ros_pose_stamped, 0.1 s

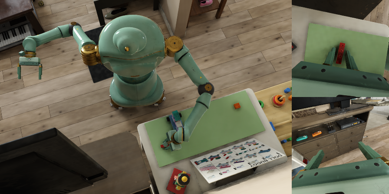R 182 -641 155, 93 -12 -36, -9 -99 10, 110. L 662 143 31, 6 -41 -91, -99 -16 0, 32. Base. Camera 937 5 1635, -35 3 -94, 11 99 -1
right_pose: {position: {x: 0.1824, y: -0.6406, z: 0.1552}, orientation: {x: 0.824, y: -0.009, z: 0.563, w: 0.067}}
right_gripper: {position: 0.1100}
left_pose: {position: {x: 0.6619, y: 0.1431, z: 0.0306}, orientation: {x: 0.743, y: -0.635, z: 0.161, w: 0.138}}
left_gripper: {position: 0.0318}
base: {forward: 0.0000, left: 0.0000, turn_left: 0.000}

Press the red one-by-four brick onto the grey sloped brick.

right_pose: {position: {x: 0.1822, y: -0.6407, z: 0.1551}, orientation: {x: 0.824, y: -0.009, z: 0.563, w: 0.067}}
left_pose: {position: {x: 0.6613, y: 0.1433, z: 0.0292}, orientation: {x: 0.743, y: -0.635, z: 0.161, w: 0.138}}
